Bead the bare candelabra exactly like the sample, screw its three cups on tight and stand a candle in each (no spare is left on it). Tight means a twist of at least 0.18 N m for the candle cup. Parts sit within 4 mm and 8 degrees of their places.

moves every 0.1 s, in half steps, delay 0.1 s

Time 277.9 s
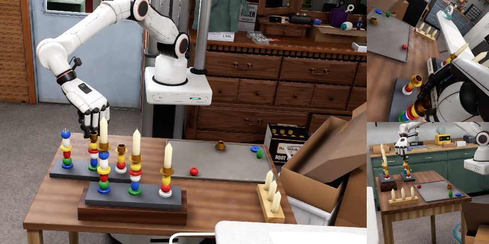C527 R441678568502600499592497461000t505552676i537579678m510563599r486559588l469558579e461591660

Rt511505499i494495497
Rt512506498i494494497
Rt513507497i493494496
Rt513508497i493493497
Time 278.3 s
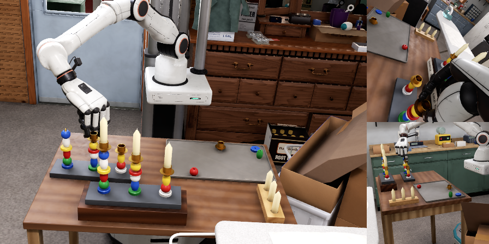C527 R441678567502600499592497461005t511547676i531584678m510563599r486559588l469558579e461591660

Rt513509497i494492497
Rt511510497i495490497
Rt509511497
Rt503498500i498502500
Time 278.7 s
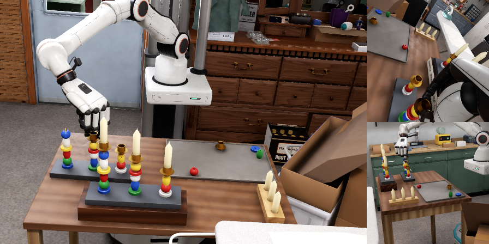C527 R441678567502600499592497461009t520544676i522587678m510563599r486559588l469558579e461591660

Rt501495500i499505500
Rt499496500i502504500
Rt492499500i507501500
Rt486504500i514497500
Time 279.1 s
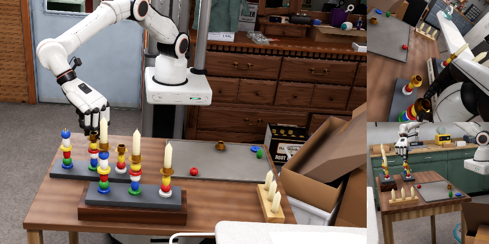C527 R441678568502600499592497461015t519540676i525591678m510563599r486559588l469558579e461591660

Rt483508500i516492500
Rt488509499i511491499
Rt497510499i502491498
Rt506511499i496490498
